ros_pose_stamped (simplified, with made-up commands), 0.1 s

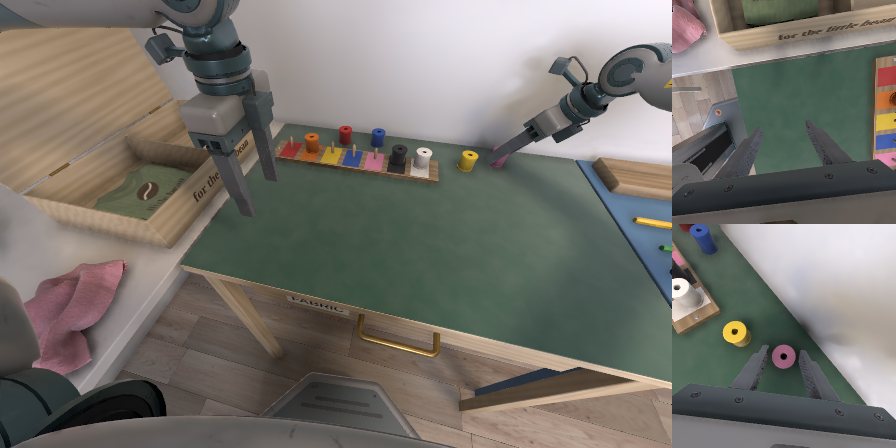R 731 -346 825, 37 29 -88, 62 -79 0, 56. L 428 176 913, 0 0 -100, 99 -12 0, 80. Base. Camera 132 9 1193, 64 8 -76, 12 -99 0
right_pose: {position: {x: 0.7305, y: -0.3462, z: 0.8253}, orientation: {x: -0.917, y: -0.317, z: -0.230, w: 0.081}}
right_gripper: {position: 0.0563}
left_pose: {position: {x: 0.4278, y: 0.1759, z: 0.9130}, orientation: {x: -0.749, y: -0.662, z: -0.001, w: 0.000}}
left_gripper: {position: 0.0802}
base: {forward: 0.0000, left: 0.0000, turn_left: 0.000}

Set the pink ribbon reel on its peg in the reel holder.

right_pose: {position: {x: 0.7313, y: -0.3458, z: 0.8250}, orientation: {x: -0.917, y: -0.317, z: -0.230, w: 0.080}}
right_gripper: {position: 0.0544}
left_pose: {position: {x: 0.4278, y: 0.1761, z: 0.9129}, orientation: {x: -0.749, y: -0.662, z: -0.002, w: 0.000}}
base: {forward: -0.0001, left: 0.0000, turn_left: 0.000}
